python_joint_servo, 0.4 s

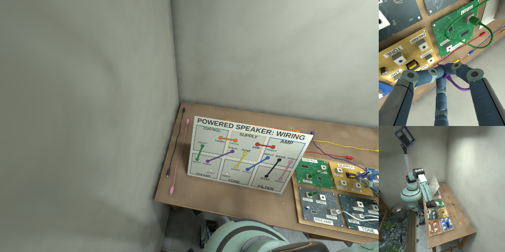R joints 67 50 92 48 64 -142, 325 -402 122, 48 44 -76, 56 51 65, 4, tips 0 -5 144, 11 5 146, -11 5 146. Torso joints 316. Base. Camera 37 224 754, 53 11 -84, 20 -98 0
arm.servo_j([1.168, 0.868, 1.599, 0.838, 1.109, -2.486])
arm.gripper.move(0.004)
arm.move_thumb(0.000, -0.005, 0.144)
arm.move_index(0.011, 0.005, 0.146)
arm.move_middle(-0.011, 0.005, 0.146)
torso.move(0.316)
base.move(0.000, 0.000, 0.000)

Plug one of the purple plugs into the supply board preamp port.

arm.servo_j([1.166, 0.944, 1.580, 0.855, 1.069, -2.530])
arm.gripper.move(0.005)
arm.move_thumb(0.000, -0.004, 0.144)
arm.move_index(-0.014, 0.001, 0.131)
arm.move_middle(0.014, 0.001, 0.131)
